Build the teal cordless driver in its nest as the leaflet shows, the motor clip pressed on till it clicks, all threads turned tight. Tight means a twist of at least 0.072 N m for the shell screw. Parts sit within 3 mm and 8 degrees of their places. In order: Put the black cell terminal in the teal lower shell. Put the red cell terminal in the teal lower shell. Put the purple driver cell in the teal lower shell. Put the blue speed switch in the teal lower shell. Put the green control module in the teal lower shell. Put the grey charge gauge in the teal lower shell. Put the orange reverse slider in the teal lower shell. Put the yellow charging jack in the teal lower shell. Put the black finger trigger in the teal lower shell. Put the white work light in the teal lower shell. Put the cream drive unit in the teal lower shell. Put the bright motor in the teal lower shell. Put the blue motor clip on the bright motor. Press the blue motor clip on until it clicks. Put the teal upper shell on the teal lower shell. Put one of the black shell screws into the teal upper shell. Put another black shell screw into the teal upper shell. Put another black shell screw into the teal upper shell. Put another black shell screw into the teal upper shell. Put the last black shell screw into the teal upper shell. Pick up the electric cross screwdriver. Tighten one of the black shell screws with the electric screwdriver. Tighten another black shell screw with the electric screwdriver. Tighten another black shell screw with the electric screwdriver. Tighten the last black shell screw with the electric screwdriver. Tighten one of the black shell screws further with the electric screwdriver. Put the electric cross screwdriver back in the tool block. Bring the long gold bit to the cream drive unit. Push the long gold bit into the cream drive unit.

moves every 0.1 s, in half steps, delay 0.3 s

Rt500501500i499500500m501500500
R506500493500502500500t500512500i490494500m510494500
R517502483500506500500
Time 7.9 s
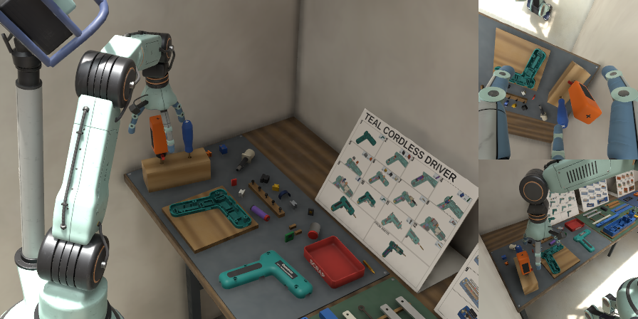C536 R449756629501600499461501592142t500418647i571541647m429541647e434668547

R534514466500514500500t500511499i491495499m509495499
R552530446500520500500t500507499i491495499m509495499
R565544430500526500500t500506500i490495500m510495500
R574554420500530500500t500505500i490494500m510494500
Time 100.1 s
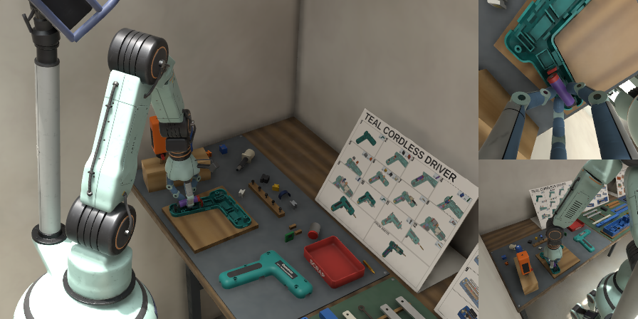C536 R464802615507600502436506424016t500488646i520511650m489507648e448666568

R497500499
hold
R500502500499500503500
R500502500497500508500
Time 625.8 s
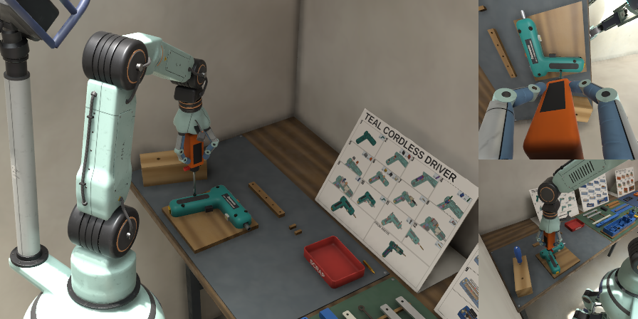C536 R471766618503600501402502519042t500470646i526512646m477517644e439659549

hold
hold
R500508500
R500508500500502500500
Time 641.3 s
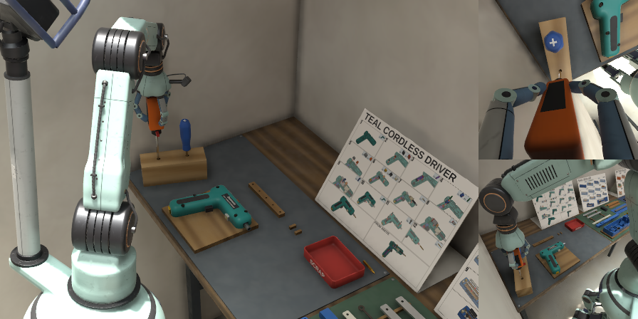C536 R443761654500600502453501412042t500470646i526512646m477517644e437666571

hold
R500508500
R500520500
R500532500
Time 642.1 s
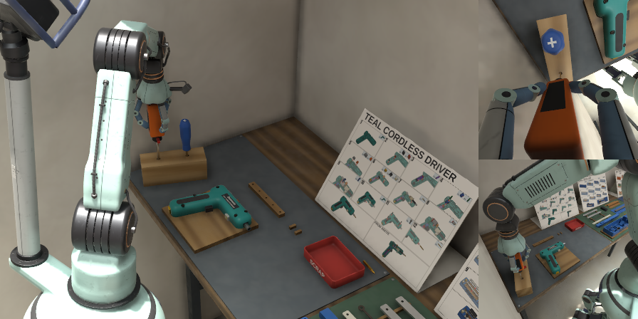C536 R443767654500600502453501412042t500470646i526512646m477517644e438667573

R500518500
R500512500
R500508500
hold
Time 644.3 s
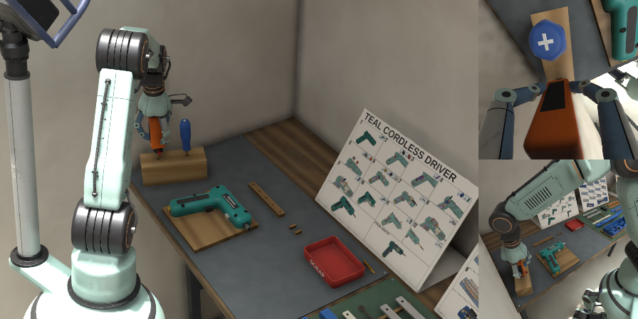C536 R443776654500600502453501412042t500470646i526512646m477517644e438670577

Rt500466495i532522496m468518496
Rt500484495i517512494m480511494
Rt500493497i508505497
hold
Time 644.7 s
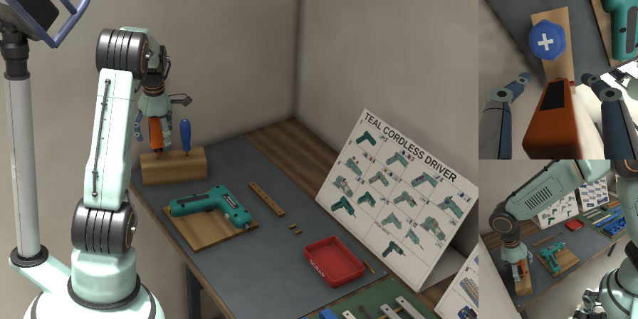C536 R443776654500600502453502412108t500434651i554529652m449530652e438670577

Rt500499500
Rt500499500
hold
R500490500t500513500i489494500m511494500
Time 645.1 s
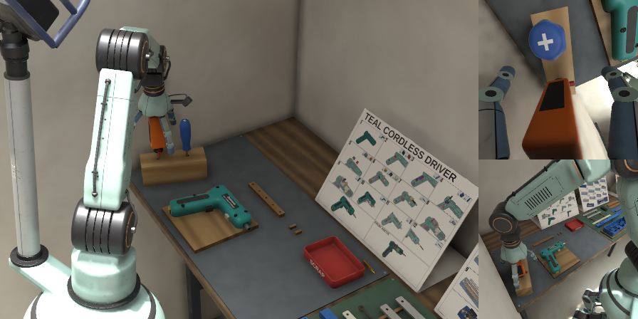C536 R443776654500600502453502412142t500419647i571541647m430541647e438670577

R500474500t500513500
R500450500t500511500i490494500m510494500
R499424498t500506499i491495499m509494499
R508410493500508500500t500505500i490494500m510494500
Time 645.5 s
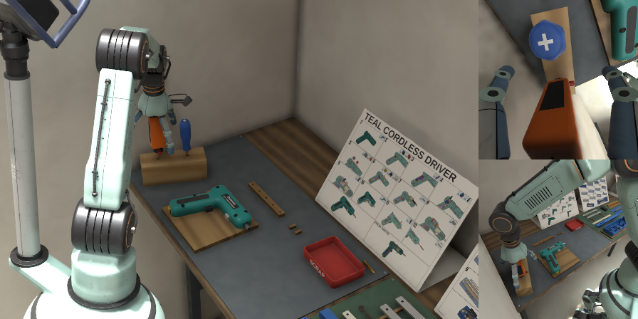C536 R443775654500600502453502412142t500421647i569540647m432540647e438669577

R521408483500524500500t500505500i490494500m510494500
R539430472499540503500t500506500i490494500m511494500
R552468463499552503500t500508500i490494500m511494500
R557494459499558503500t500508500i490494500m511494500
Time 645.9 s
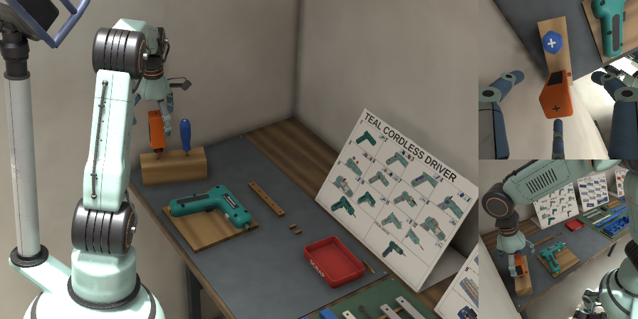C536 R443760653500600502451502413112t500434647i555532647m446531646e437666571

R559500458498562501500t500509500i490494497m511494496
R559500458498562501500t500509500i490494493m510494491
R557502459498560501500t500509500i490494489m511493487
R557502459498560501500t500509499i489494489m510494490
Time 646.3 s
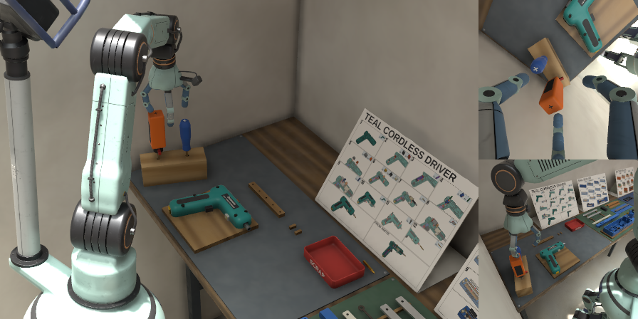C536 R453751646499600502423501436088t500442647i543525647m458524647e439662562

R559504458498560501500t500512492i490494492m509495494
R559510458498560501500t500512489i491495496m509495498
R559516458496560501500t500512488i492495499m511494500
R559520458496562501500t500511493i490494500m506496500
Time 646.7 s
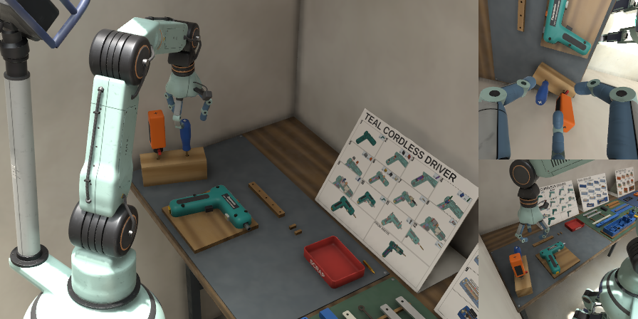C536 R466751637499600502402500478059t500453647i530517636m472516635e441661556

R559522458498562501500t500509496i496497500m505497500
R559522458498560501500t500507499i495497500m503498500
R559522458498560501500t500505500m503499500
R559522458498560501500t500504500
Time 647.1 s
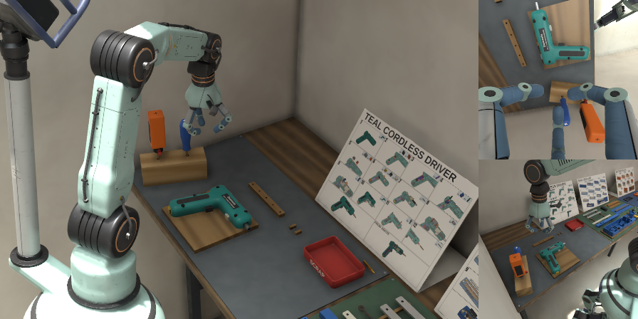C536 R479754627499600501403498525033t500469634i519511633m483510633e443660554

R557522459498560501500t500507500
R558522456498562501500
R558522456498562501500t500503499m500500499
R559522458497560499500t500501499i496498498m503498498
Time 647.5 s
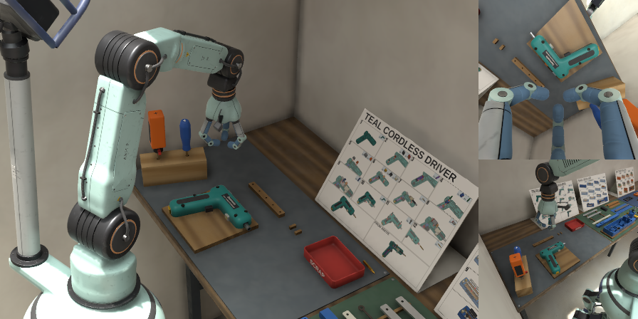C536 R492759618498600501424498565022t500477633i515508633m486508633e445661553

R560522460497560499500t500502500i500500499m500500499
R559522458496560501500i500501500m499500500
R559520458496560501500i502501501
R559522458498562501500
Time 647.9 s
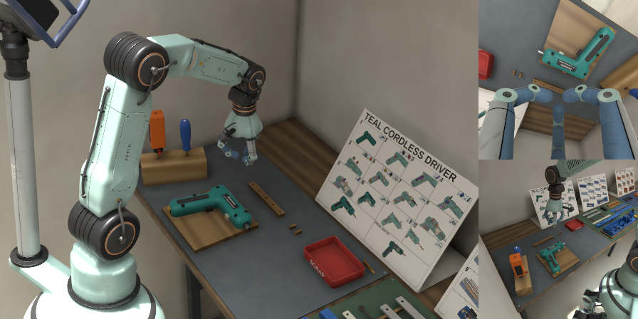C536 R505764608498600501462498593017t500482632i514508633m486508632e450662554

R559522458497560499500
R559522458497560499500
R559522458498560501500
R559522458498562501500
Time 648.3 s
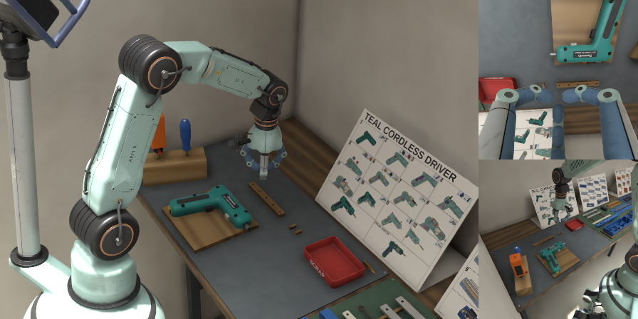C536 R518769599497600500508500600017t500484633i514508633m486508632e456664555

R558522456496560500500
R559522458496560500500
R557522459498560501500
R559522458498562501500
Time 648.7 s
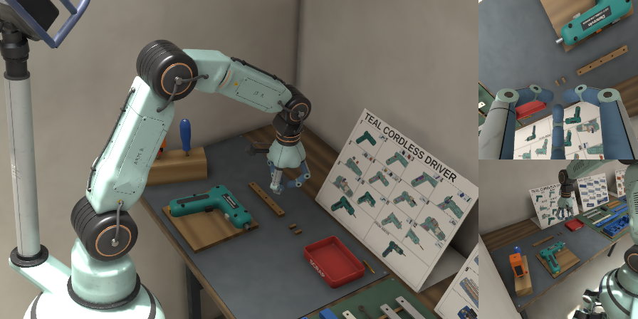C536 R531774589496600500552502585017t500484633i514508633m486508632e465668555

R559522458497562499500
R559522458497560499500
R558522456496560500500
R557522459496560500500
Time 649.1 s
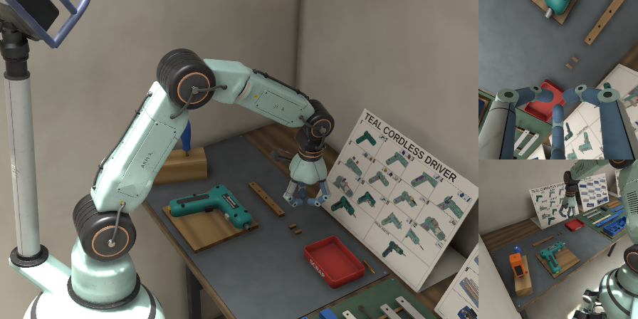C536 R543778580495600500585504553017t500484633i514508633m486508632e474673555

R559522458497560499500
R559522458497560499500
R558522456498562501500
R559522458498562501500
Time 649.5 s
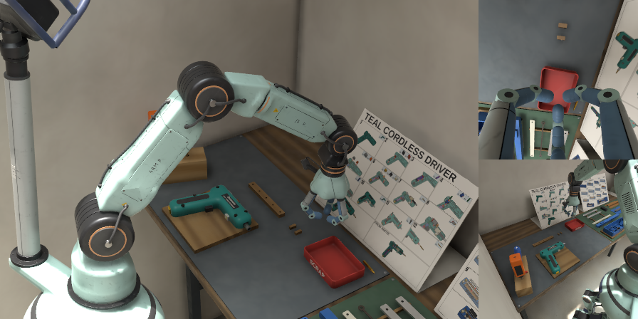C536 R556783571495600499599505509017t500484633i514508633m486508632e484679553

R559522458496560500500
R559522458496560500500
R557526459497560499500
R544522468497546499500
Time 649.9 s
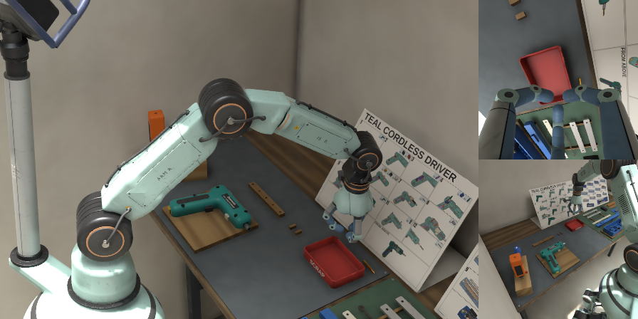C536 R569788561494600500593505463017t500484633i514508633m486508632e494688549

R520512484497522499500
hold
hold
hold
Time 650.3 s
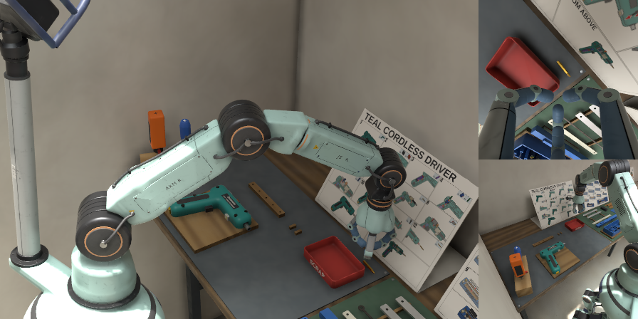C536 R581793553494600500570504429017t500484633i514508633m486508632e503698545

R510530494500510500500
R517556487500518500500
R512556491500512500500
R503538497
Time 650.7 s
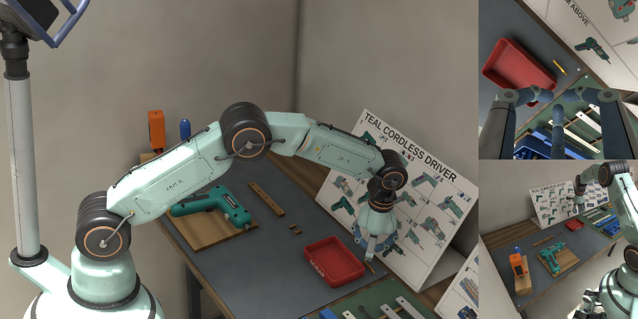C536 R581794552495600499568503427017t500484633i514508633m486508632e504698545

R498520501
hold
R500500500
hold
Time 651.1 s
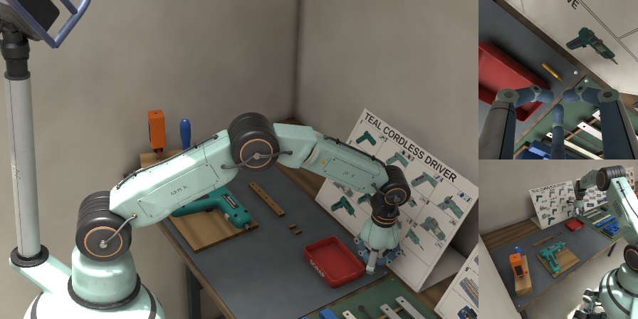C536 R583804550494600499562503421017t500484633i514508633m486508632e508705545

Rt500495500i504503500m496502501
R495500504500498500500
R489498511500494500500i503502500m497502500
R481496518501488497500
R472496528500484496500
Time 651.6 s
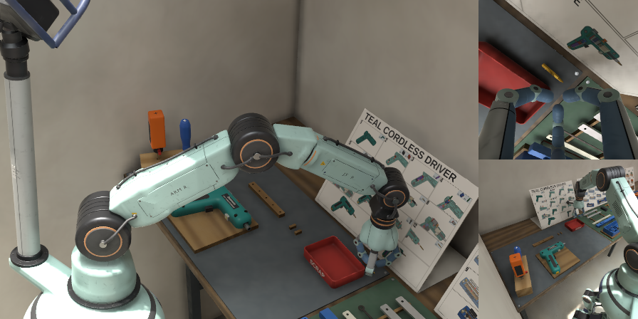C536 R583805550495600499562503422018t500483633i515508633m485508632e508705545

R464494535500478496500
R459494539500474496500
R459498539502474495500
R466506534501478497500
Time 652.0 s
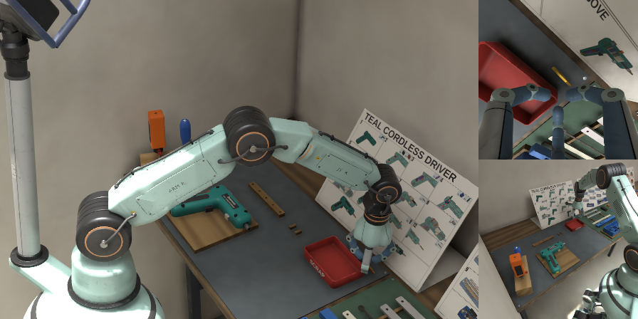C536 R579804554496600499568502427026t500479633i518510633m482510632e505701547

R478518521502486499500
R492526507
R500524500500500500500
R502516499
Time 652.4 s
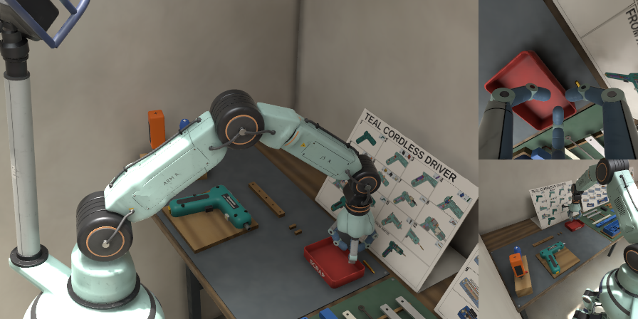C536 R571804563500600500581500441026t500479633i518510633m482510632e499694551

hold
R500502500
hold
hold
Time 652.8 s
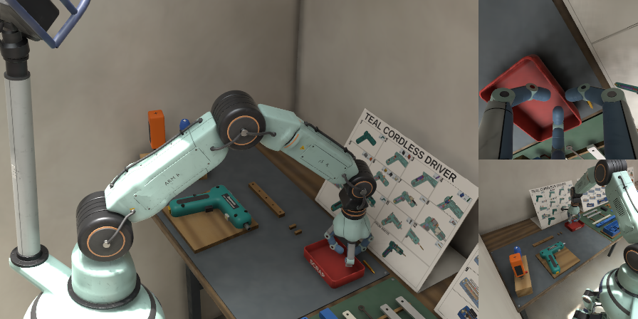C536 R570809564500600500582500442026t500479633i518510633m482510632e500695552

R497500499
R495500498
R492500497
R490500495
R489500494
R491500493
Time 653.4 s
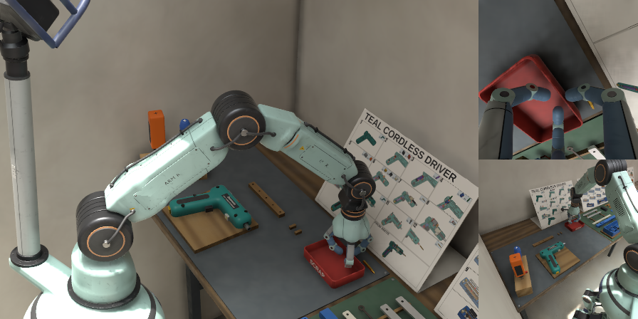C536 R570809563500600500582500442026t500479633i518510633m482510632e500695552

R490500495
R490500495
R490500495
R492500495
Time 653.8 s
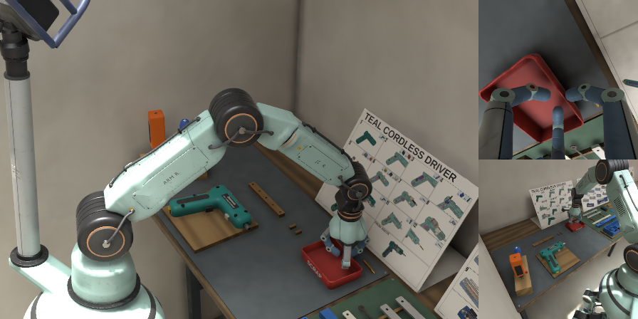C536 R567809562500600500582500442026t500479633i518511633m482510632e498694551

R494500496
hold
hold
hold
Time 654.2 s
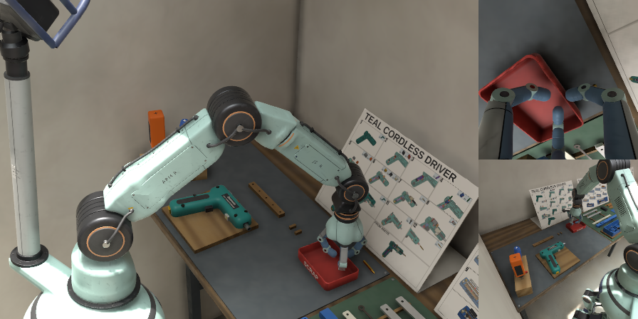C536 R565809561500600500582500442026t500479633i518511633m482510632e497692551

R503494501t500503499i497498499m502499499
R505486502t500508496i490494494m510495495
R508474499t500503499i496498498m503498499
R515468494t500508496i490494493m510494494
R533478485t500500501i499500501m501499501
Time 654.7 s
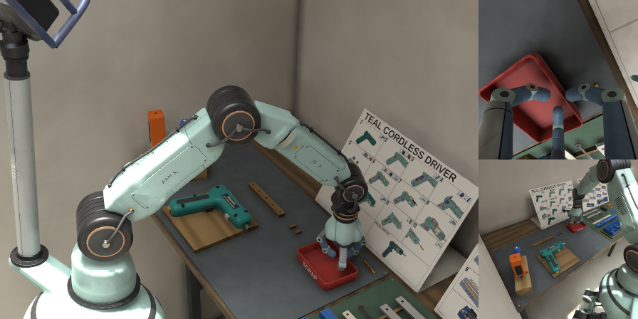C536 R565809561500600500582500442025t500479633i518510633m482510632e497692551

R549494477t500505497i493496496m508496495
R556502474t500497503i506503505m495503504
R555502477m495503504
R546502480
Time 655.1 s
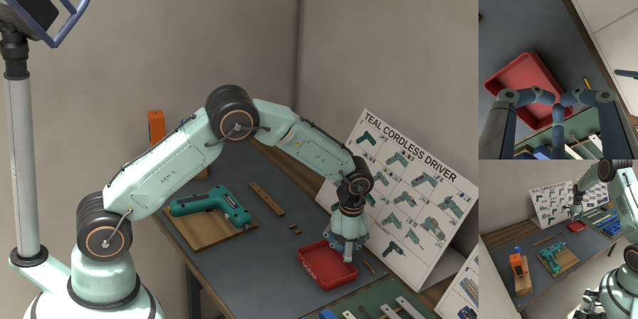C536 R569803560500600500582500442007t500487629i509505628m491505628e497692550

R535504485i503502502
R522506490
R509510495
R504506499
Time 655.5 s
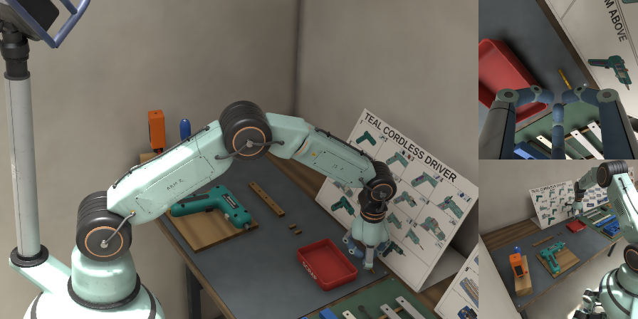C536 R580804554499600500582501442015t500484632i514508632m487508632e504700547

hold
hold
hold
R499504503
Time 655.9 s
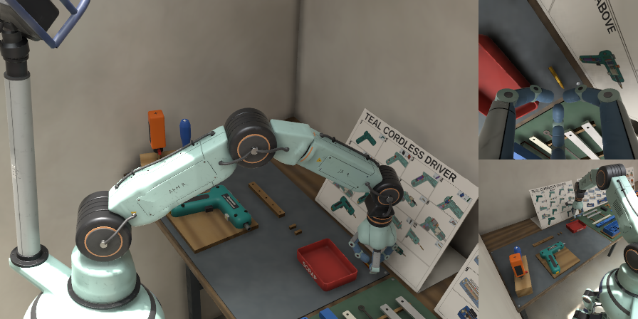C536 R583805553500600500582500442017t500484632i514508633m486508632e506703546

R500510504
R500518506
R503524507
R502524506500498500500
R500522504
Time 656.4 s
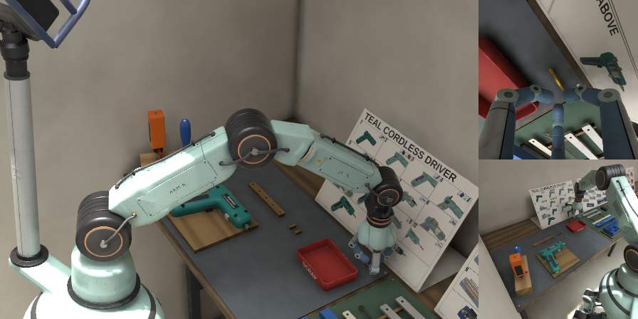C536 R583807554500600500582500442017t500484632i514508633m486508632e506703546

R499518503
R501512502
hold
hold
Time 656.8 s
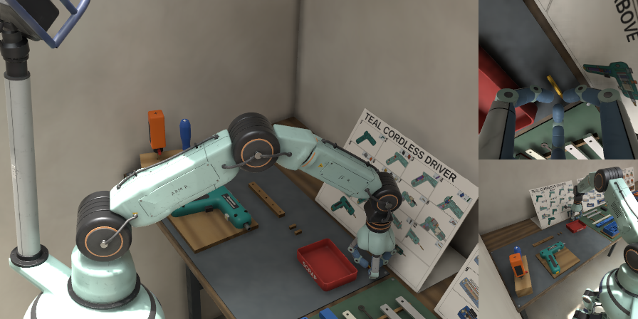C536 R584812555500600500582500443017t500484632i514508633m486508632e508706547

hold
R500502500
R500504500
R500506500
R500508500
R500508500
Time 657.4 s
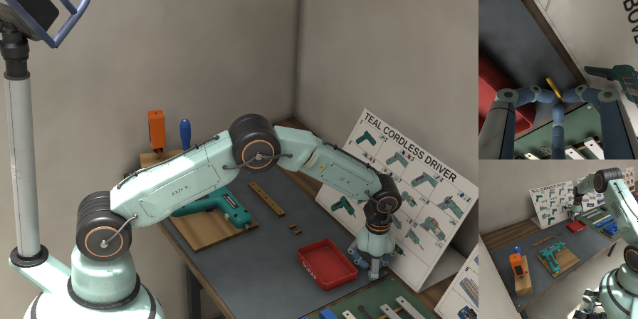C536 R584813555500600500582500443017t500484632i514508633m486508632e508707547

R500506500
R500500500
hold
hold
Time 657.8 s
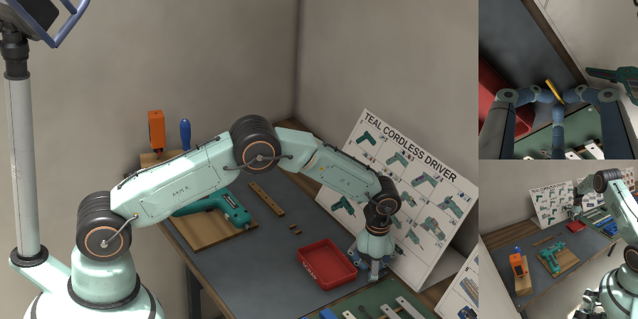C536 R584814555500600500582500443016t500484632i514508632m486508632e509708547

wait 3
Rt500505500i496498500m504498500
hold
Rt500505500i496497500m504498500
Rt500504500i496497500m504497500
Rt500499500i500499500m504497500
R500502500t500500499i498499499m501499499
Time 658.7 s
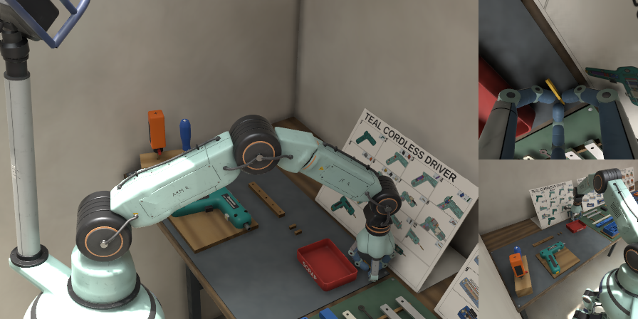C536 R584814555500600500582500443011t500487632i512507633m488507632e509708547

Rt500502498i496498496m503499497
Rt500504498i495497496
R500502500
Ri496497498
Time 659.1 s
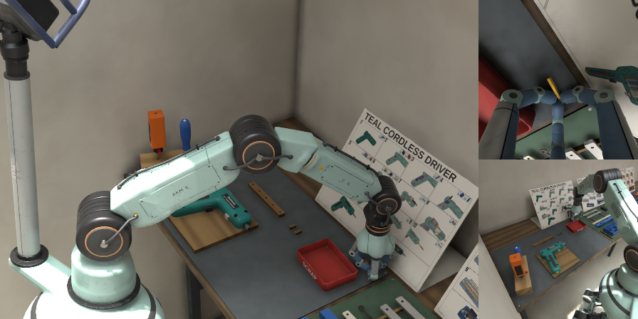C536 R584814555500600500582500443007t500488632i511506633m491504633e509708547

R500502500
R500504500m503500499
hold
R500502500
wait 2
